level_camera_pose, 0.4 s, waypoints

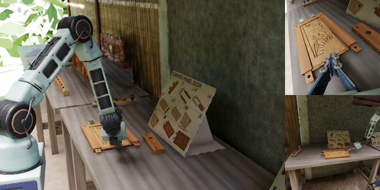R -142 655 1630, 1 64 77, 100 0 -1, 0. Base. Camera 686, -1 26 96, 100 5 0
R464664658501564577600500499000 B500500500

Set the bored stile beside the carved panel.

R469658657498563577600501502000
